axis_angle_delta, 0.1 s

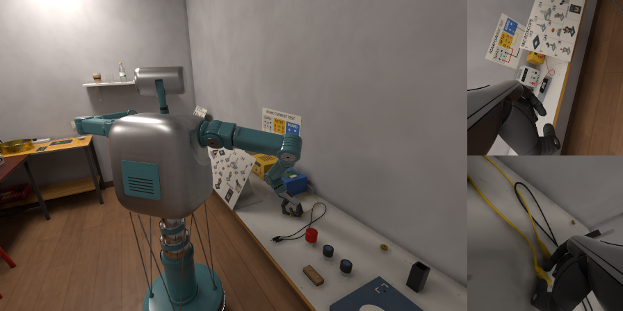R 207 -558 -3, -22 -1 -98, -16 -99 5, 8, tips 17 31 106, 18 63 108, 6 44 74. L 458 401 254, 32 10 -94, -29 96 0, 9, tips 18 -30 106, 18 -64 108, 6 -44 74. Base. Camera -767 -606 698, 88 31 -36, 32 -95 -4

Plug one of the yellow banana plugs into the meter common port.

right position: 0.5 -0.1 -0.3; rotation: -0.21 -0.14 0.97 0.1; gripper: 0.9; thumb: 0.1 0.0 0.0; index: 0.0 0.0 0.0; middle: 0.0 0.0 0.0
left position: 0.0 0.0 0.0; gripper: 0.9; thumb: 0.0 0.0 0.0; index: 0.0 0.0 0.0; middle: 0.0 0.0 0.0
base: 0.0 0.0 0.0
